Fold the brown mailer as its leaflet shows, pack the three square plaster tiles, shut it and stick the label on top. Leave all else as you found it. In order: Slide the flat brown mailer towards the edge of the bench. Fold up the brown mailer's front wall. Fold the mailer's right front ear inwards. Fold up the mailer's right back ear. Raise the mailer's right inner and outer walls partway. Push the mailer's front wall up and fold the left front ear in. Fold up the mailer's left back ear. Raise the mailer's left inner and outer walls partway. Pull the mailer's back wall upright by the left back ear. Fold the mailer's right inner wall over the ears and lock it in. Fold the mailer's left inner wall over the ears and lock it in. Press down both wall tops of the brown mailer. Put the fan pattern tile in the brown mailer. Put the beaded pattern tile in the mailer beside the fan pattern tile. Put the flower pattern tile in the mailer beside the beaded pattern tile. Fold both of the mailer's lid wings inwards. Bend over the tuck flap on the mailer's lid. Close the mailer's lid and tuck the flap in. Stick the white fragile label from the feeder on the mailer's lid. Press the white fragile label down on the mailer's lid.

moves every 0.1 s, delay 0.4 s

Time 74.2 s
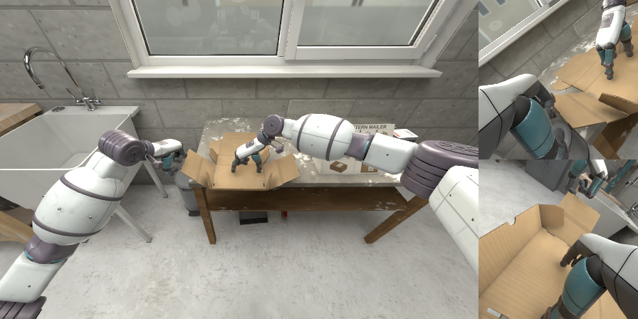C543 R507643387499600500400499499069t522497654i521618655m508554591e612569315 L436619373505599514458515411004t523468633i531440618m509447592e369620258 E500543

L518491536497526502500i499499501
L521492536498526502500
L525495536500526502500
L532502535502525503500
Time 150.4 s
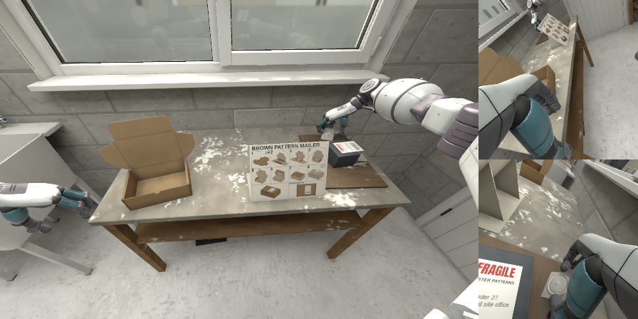C543 R616622436500600500402500521031t523522638i524591635m509555582e635550326 L374615308500600500416500446070t521487653i530396655m506396655e340552186 E476543

R450468485500512501500
R448471485500512501500
R446474484500511501500
R445477482500511501500e507492492
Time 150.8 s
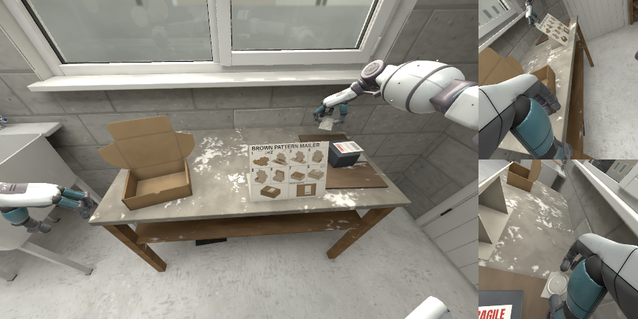C543 R602605432501600500405501533032t524522636i525592635m509556579e644544318 L374615308500600500416500446070t521487653i530396655m506396655e340553186 E476543

R444481481500511501500
R443484481500511501500
R441487481500510501500
R441488481500510501500
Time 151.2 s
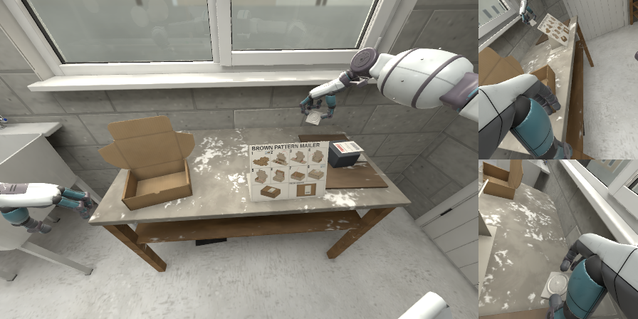C543 R580594425501600500412501548032t524522636i525592635m509556579e648541313 L374615308500600500416500446070t521487653i530396655m506396655e341553186 E476543

R441489480500510501500e491495511
R441490480500510500500e488492514
R441490479501510500500
R442492478500510500500
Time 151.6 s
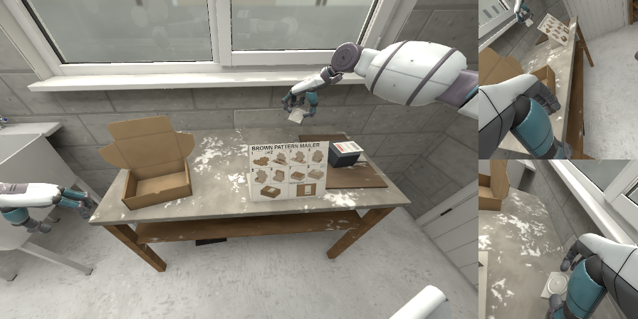C543 R556588417500600500421501561032t524522636i525592635m509556579e647540315 L374615308500600500416500446070t521487653i530396655m506396655e341553186 E476543

R443495477500510501500
R444498476500509501500e478495521
R446502474501508500500e477495521
R447504472501507500500t499507499e472495523
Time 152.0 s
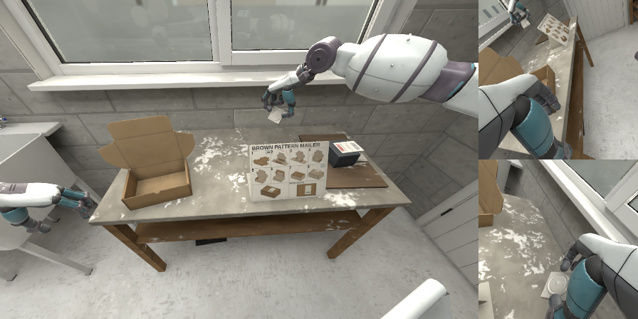C543 R532583408500600500430500572032t524522636i525592635m509556579e641537321 L374615308500600500416500446070t521487653i530396655m506396655e341552186 E476543

R449507470500507500500e471498523
R450507470500507500500e470499523
R451512470500507500500e466501524
R451513471500506500500e463499524
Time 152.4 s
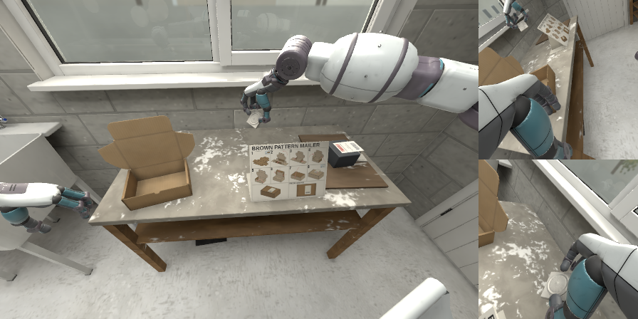C543 R509584397500600500440500580032t524522636i525592635m509556579e631536330 L374615308500600500416500446070t521487653i530396655m506396655e341553186 E476543

R453517472500506500500
R454522473500505500500
R457529477500505500500
R459533480500505500500e457512519
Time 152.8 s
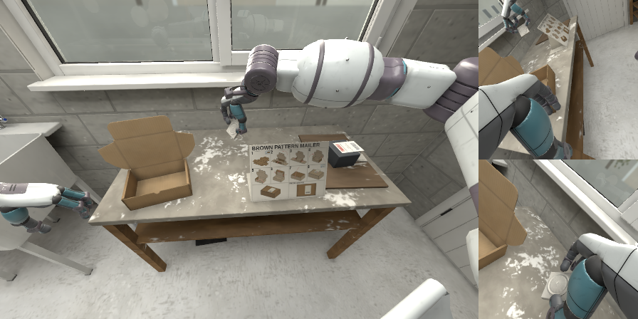C543 R489588385500600500448500585032t523522637i525592635m509556579e617536340 L374615308499600500416500446070t521487653i530396655m506396655e340552186 E476543

R462536482500505500500e456513517
R462537484500504500500e456515515
R461536485500504500500e455518513
R459530487501504501500e453517511
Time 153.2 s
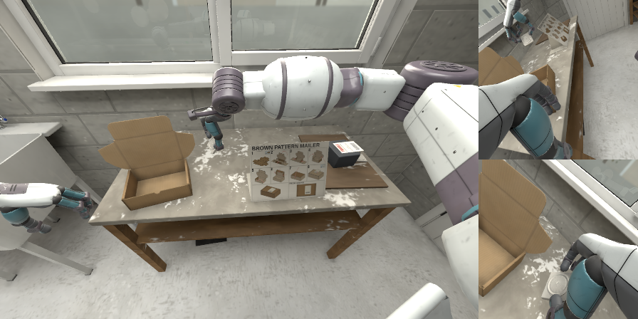C543 R471600375500600500455500589032t523522637i525592635m509556579e599540348 L374615308499600500416500446070t521487653i530396655m506396655e341552186 E476543

R457524489501505500500e449517509
R456517492501505500500e448514507
R454510495501505500500e448509505
R458511495500505500500e452508503
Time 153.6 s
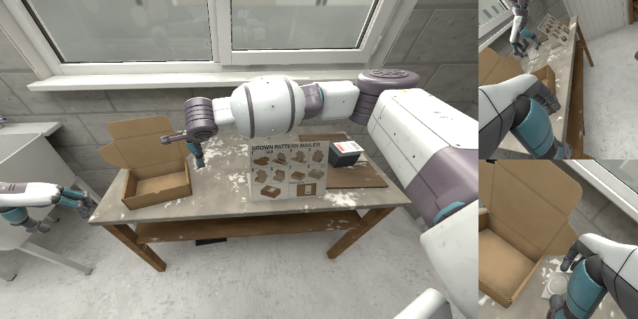C543 R454614368500600500461500592032t523522637i525592635m509556579e580546354 L374614308499600500416500446070t521487653i530396655m506396655e341552186 E476543

R473505497
R490501498
R500499500
hold
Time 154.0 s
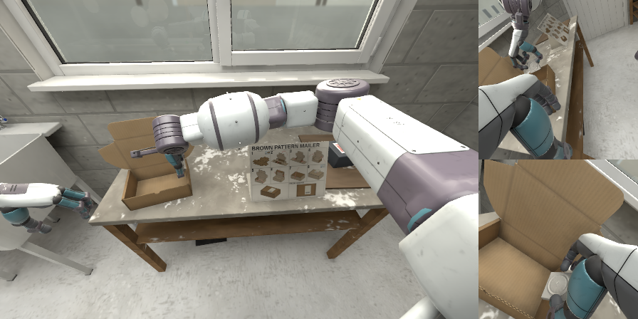C543 R436620366501600500468501595032t523522637i525592635m509556579e559551356 L374615308499600500416500446070t521487653i530396655m506396655e341553186 E476543

hold
hold
R499500501
hold
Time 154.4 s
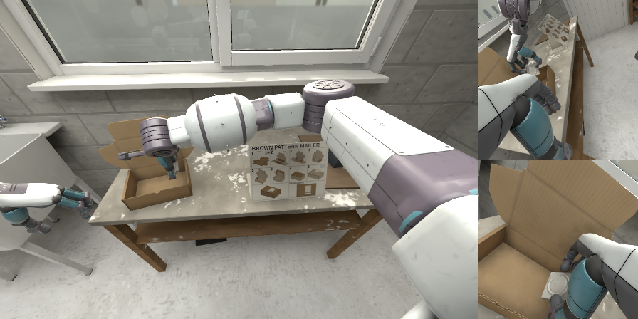C543 R433620365500600500468500595032t523522637i525592635m509556579e556552356 L374615308499600500416500446070t521487653i530396655m506396655e340553186 E476543

hold
hold
R490511498
R480523496500501500500t502507499
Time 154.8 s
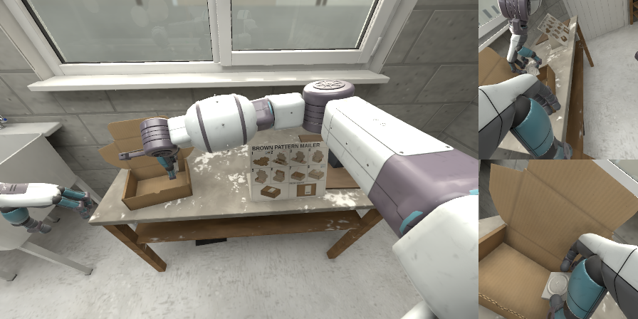C543 R433620365500600500468500595032t523522637i525592635m509556579e556552356 L374615308500600500416500446070t521487653i530396655m506396655e341553186 E476543

R475531493e472518497
R477530494e475515497
R485527496e484513497
R495524499e495512498
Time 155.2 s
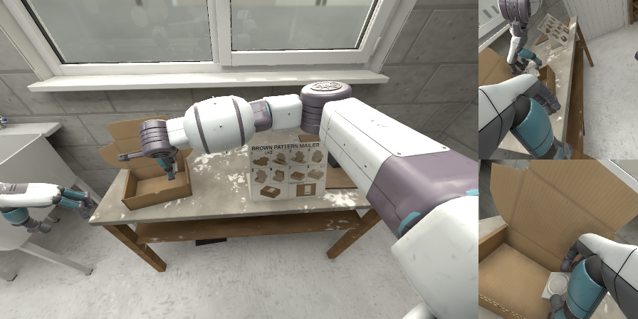C543 R429625365500600500469500595032t523522637i525592635m509556579e551555356 L374615308499600500416500446070t521487653i530396655m506396655e340553186 E476543

R505518502
R512512504
R516509505
R516510504
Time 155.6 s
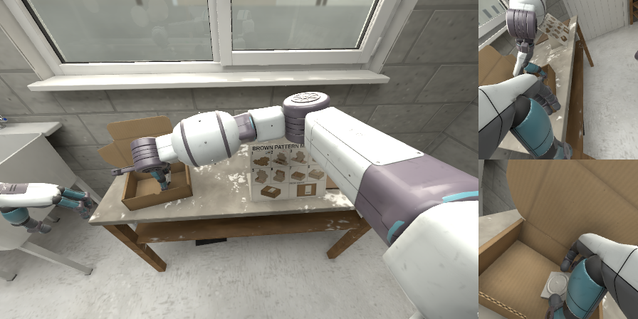C543 R423636363501600500469501595031t524522637i525592635m509556579e544560354 L374615308500600500416500446070t521487653i530396655m506396655e341552186 E476543

R514511504
R511512503
R508512503e507502500
R506511502t499507498i501493497
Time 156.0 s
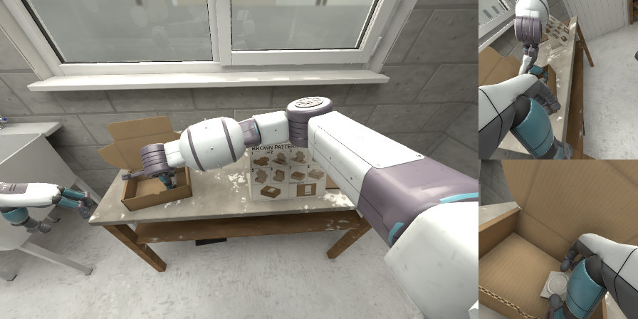C543 R428641365500600500469500595031t524522637i525592635m509556579e550563354 L374615308500600500416500446070t521487653i530396655m506396655e341552186 E476543

R503506501
hold
hold
R500500500t500505499i501495499
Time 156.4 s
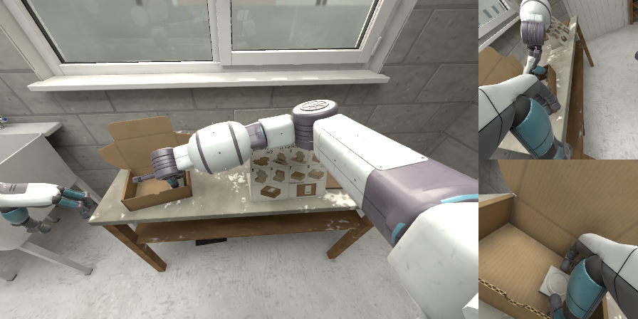C543 R432645366500600500469500595031t524522637i525592635m509556579e553564354 L374615308500600500416500446070t521487653i530396655m506396655e341552186 E476543

R500499500t500502500i500498500
R500497500t500500501i500501500
R500495500t500499502i500501501
R499494500t498499502i500502502
R499494500t497496506i498504507m500499505
R500494500t496494510i497504510m500498509
